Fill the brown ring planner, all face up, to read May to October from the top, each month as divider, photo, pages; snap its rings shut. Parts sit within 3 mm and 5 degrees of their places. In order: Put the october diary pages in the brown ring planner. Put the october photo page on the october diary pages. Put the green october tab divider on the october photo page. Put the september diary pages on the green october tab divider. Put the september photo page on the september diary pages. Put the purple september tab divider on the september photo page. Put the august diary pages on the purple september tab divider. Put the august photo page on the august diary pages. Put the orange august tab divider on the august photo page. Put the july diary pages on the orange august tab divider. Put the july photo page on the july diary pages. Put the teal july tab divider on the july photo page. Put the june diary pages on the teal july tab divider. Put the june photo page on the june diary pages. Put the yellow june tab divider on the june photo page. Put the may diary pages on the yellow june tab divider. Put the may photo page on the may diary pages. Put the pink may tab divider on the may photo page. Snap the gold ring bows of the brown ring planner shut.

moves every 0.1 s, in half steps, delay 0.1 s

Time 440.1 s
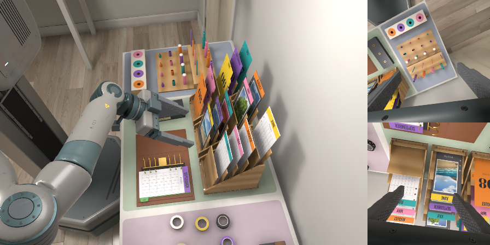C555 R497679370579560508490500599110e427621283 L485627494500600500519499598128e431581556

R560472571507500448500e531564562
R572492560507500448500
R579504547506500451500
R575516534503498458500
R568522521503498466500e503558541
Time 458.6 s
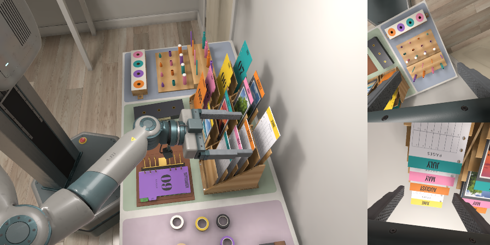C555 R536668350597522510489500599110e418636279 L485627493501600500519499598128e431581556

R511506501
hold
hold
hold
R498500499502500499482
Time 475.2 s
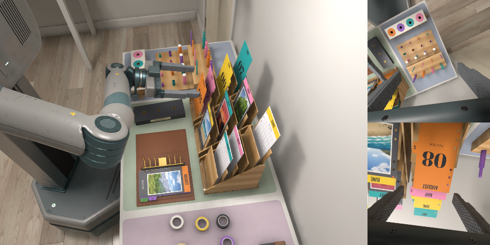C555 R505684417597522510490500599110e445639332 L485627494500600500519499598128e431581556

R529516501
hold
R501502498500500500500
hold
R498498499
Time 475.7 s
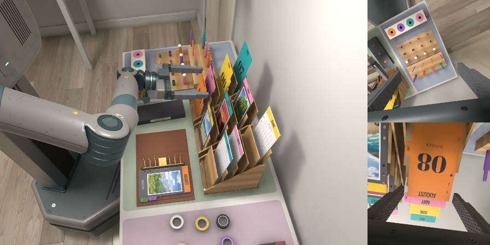C555 R510687418597521510489500599110e445640333 L485627493501600500519499598128e431581556

hold
R498498499500500500482
hold
R498498499
hold
R502474499e508480500
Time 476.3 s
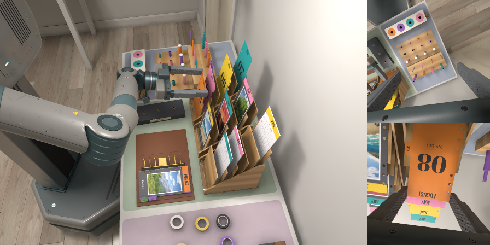C555 R510687418597521510489500599094e445640333 L485627494500600500519499598128e431581556

R508430500e517450493
R511398489500500508497e521424476
R506396467498500523500e518402452
R496422437495500536500e507402426
R485456411495500545500e495404404
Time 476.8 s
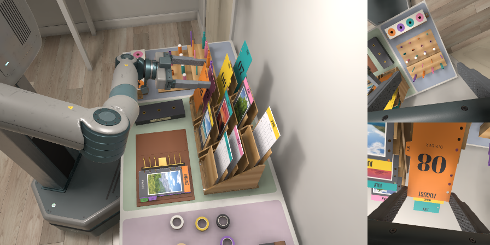C555 R512672414595531510489500599094e448626326 L485627494500600500519500598128e431581556

R478490392496500547500e481424396
R474514385496500549500e471432392
R472528385496500549500e465444398
R470538386494500549500e463446406
R468544388494500547500e461452415
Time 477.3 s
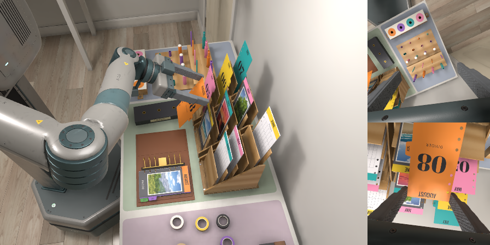C555 R507674391579561508490500599094e443611304 L485627493500600500519499598128e431581556

R466550389494500549500e458460420
R467556391496500549500e461466432 Le505500497
R467560393496500549500e464470443
R466566395494500549500
R465568400494500549500
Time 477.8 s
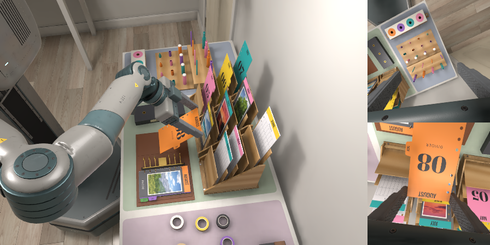C555 R501686369553585506489500599094e434604290 L485627493501600500519499598128e431581556

R467572405494502549500
R465578408494502549500
R465584414494500549500
R467590422494500549500
R470590435495500545500e514536521
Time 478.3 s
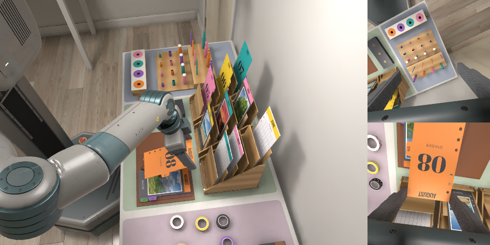C555 R494703350521598502490500599094e431606286 L485627493501600500519499598128e431581556

R475584453496500540500
R482570470498500530500
R489556482
R491540490498500509500
hold
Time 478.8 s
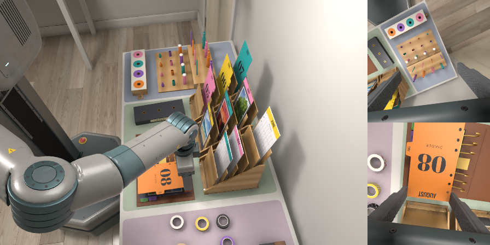C555 R491717344500600501490500599094e434614290 L485627494500600500519499598128e430581556

hold
hold
hold
R498500499499502504500
R498504499500502508500
R498506499
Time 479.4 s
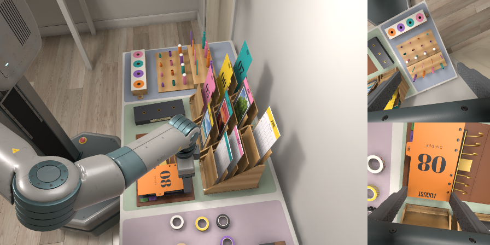C555 R491719344498600500490500600094e435615292 L485627493501600500519499598128e430581556

R498508499
R498512499
R498516499
R498520499
R496520499
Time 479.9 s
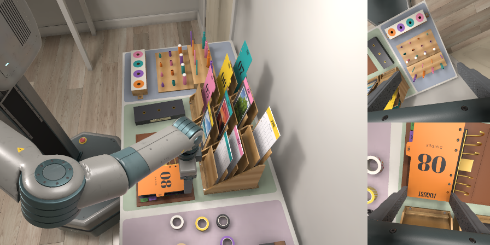C555 R491722343496600500491499600094e435617293 L485627493500600500519499598128e430581556

R498520499
R498518499
R498512499
R498506499
hold
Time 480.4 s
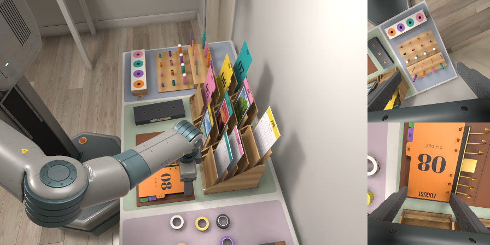C555 R491725344496600500491500600094e435619294 L485627494501600500519499598128e430581556

hold
hold
R498502499500500500516
hold
hold
hold
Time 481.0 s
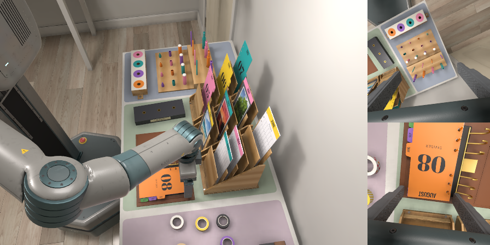C555 R491726343496600500491499600110e435620294 L485627493500600500519499598128e431581556

R498492499499500498500
R502474499500500485500
R506450498502500470500e479458458
R508430500504500460500e466452443
R506422500505500455500e458452437
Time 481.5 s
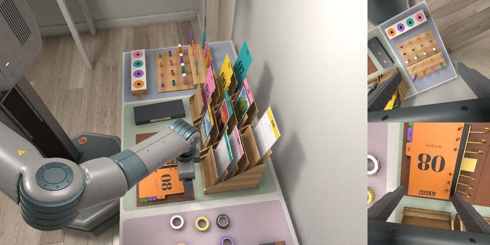C555 R492721343506600500491500600110e432614288 L485627494500600500519500598128e430581556

R505420503507498455500e455464440
R505420503507498455500
R507418502506498453500
R505418503506500453500
R505418503506500453500
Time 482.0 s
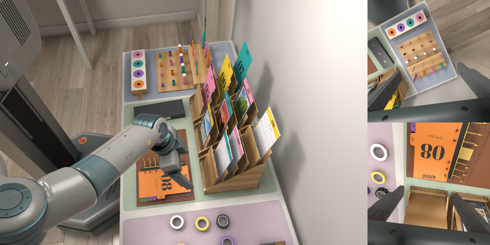C555 R493705344538593504490500599110e422609276 L485627493500600500519500598128e430581556

R505416503505500455500e456504460
R509416504505500455500e460508465
R514416505504500453500e463512469
R520418505506500453500e467520476
R529420507506500453500
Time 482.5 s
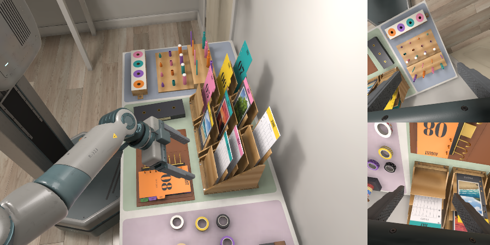C555 R495688345565575507490500599110e413611268 L485627493500600500519500598128e431581556

R544430509506500453500
R556446510504500453500
R569468511504500453500
R573486510504500453500e503576520
R573502510506500453500e503588526
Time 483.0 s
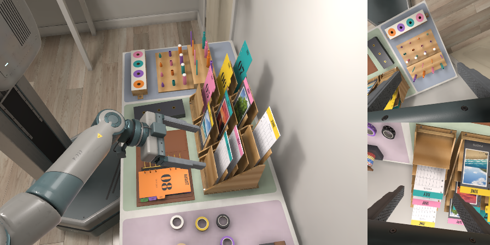C555 R506676347586550509490500599110e411621268 L485627493501600500519499598128e431581556

R570510508506500453500e502592531
R562518508504500460500e502588532
R555520506504498468500e504572532
R545520505501498479500
R536518503
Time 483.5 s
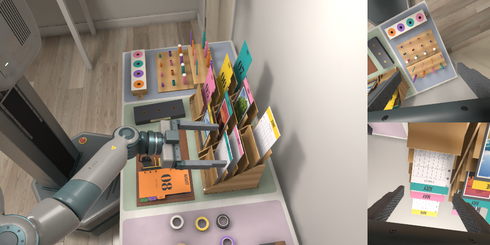C555 R520679349597524510489500599110e412636274 L485627493501600500519499598128e431581556

R521512503
hold
R502500499
hold
hold
R498498499500500500482
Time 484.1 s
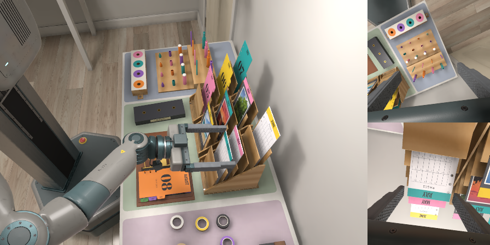C555 R525681349597521511489500599110e413638276 L485627493501600500519499598128e431581556

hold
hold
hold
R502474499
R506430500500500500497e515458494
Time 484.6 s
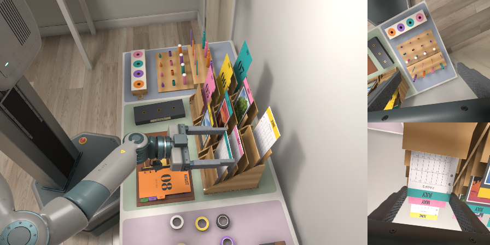C555 R525681349597521511489500599095e413638276 L485627493500600500519499598128e431581556

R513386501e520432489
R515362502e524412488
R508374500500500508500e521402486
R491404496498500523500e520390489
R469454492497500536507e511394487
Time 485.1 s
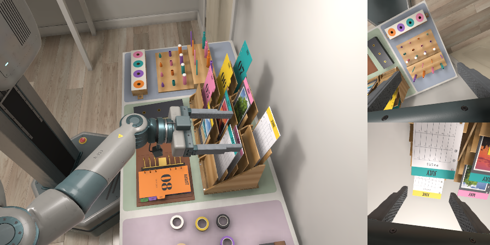C555 R527658349596525511489500599092e417621273 L485627493500600500519499598128e431581556

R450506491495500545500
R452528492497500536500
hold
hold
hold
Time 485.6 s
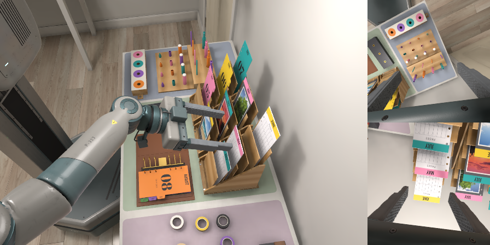C555 R520659348589545510489500599092e417609271 L485627493500600500519499598128e431581556

hold
R498498499500500500518
hold
hold
hold
R496504499501500496500
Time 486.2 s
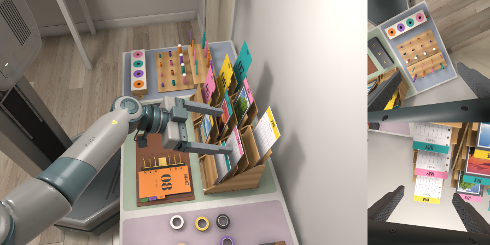C555 R520659348589545510489500599110e417609271 L485627493500600500519499598128e431581556

R485530500501500487500
R479558499502500475500
R488582501503500466500e475624507
R503586503505500464500
R520578505504500470500
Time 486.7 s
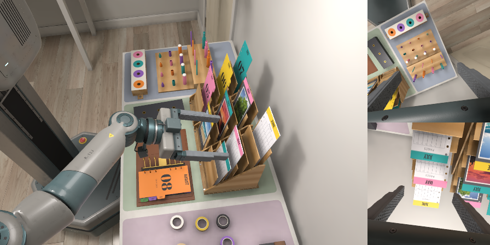C555 R519671348595530510489500599110e413626271 L485627493501600500519499598128e431581556

R527564507503500479500
R528546505
R522532505
hold
hold
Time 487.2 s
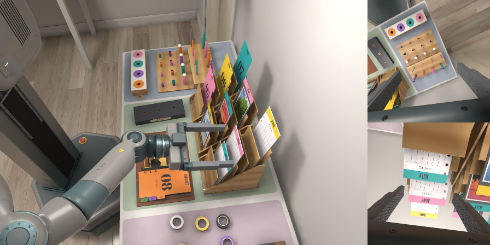C555 R524681349597521510489500599110e413639276 L485627494500600500519499598128e431581556

hold
R499500496
R499508488499500502500
R498516478500500506500e500488494
R496526478499500511500
R496532485500500515500
